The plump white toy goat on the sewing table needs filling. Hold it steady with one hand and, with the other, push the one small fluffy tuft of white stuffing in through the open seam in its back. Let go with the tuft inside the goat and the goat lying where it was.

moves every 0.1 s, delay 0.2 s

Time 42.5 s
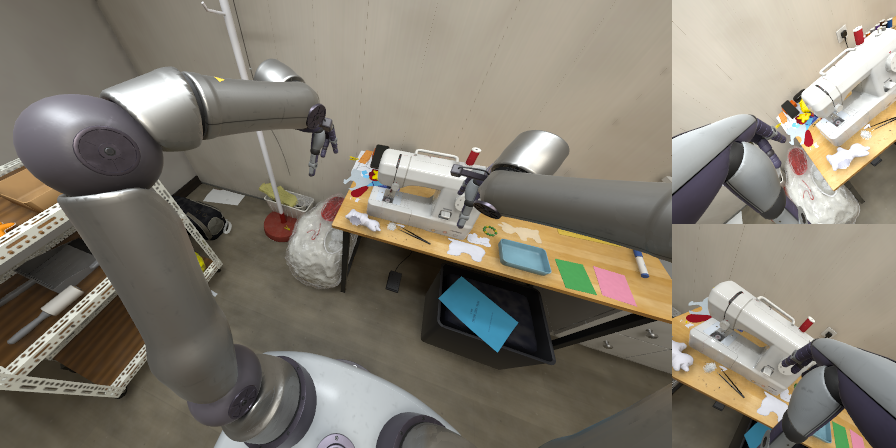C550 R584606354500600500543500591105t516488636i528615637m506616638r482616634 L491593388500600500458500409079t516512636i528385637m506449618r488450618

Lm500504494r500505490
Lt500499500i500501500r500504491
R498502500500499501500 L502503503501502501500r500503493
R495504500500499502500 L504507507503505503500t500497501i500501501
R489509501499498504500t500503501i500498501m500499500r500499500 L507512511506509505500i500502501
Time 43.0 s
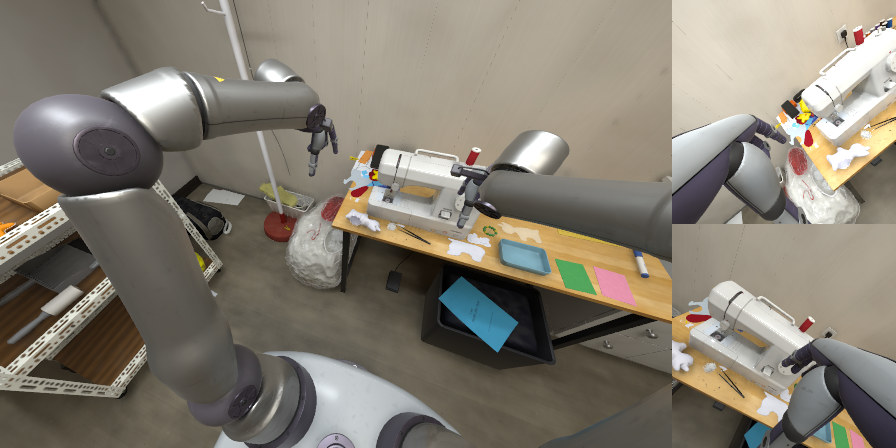C550 R584606354499600500542500591105t516488636i528615637m505616638r482616634 L491593388500600500457501410070t517512636i528387637m506464599r489469591

R481513501499496507500t500504501r500497500 L510516515508512506500t500497501i500503501
R475517501500494510500t500501500i500499500 L513519516509514507500t500495501i500504501m500500499r500500499
R471519501500493513500t500504501i500497501m500497500r500497500 L514520515509515507500t500494501i500504501m500501496r500501496
R469520501500494514500t500501500i500498500 L515520513508516506500t500497500i500504500m500499500r500500499
R468519502501494514500t500505501i500499500m500499500r500497500 L516520512508516505500t500498500i500503500m500500499r500500499
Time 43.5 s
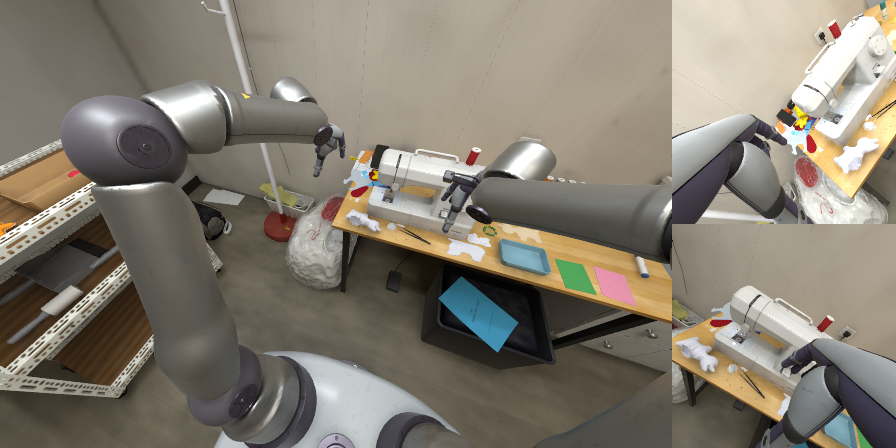C550 R572614354484599499534507594105t517491636i528613638m505615638r483613634 L496602397490598516437506422062t517506637i528391639m505464598r489470588

R468517501502495514500t500505501i500499500 L517520510508516505500t500500499i500499499m500499502r500499502
R469516502503496514500t500501500m500499500r500497500 L517521508508517505500t500497499i500502499m500500501
R471514502504497515500t500502500i500498500m500498500 L518521506507517505500t500497500i500503500
R473513503505498514500t500500499i500498500m500497500r500498500 L518521503507516504500t500496500i500505500
R476510503505500513500t500502500i500496500m500495500r500497500 L518520501506516503500t500496500i500505500
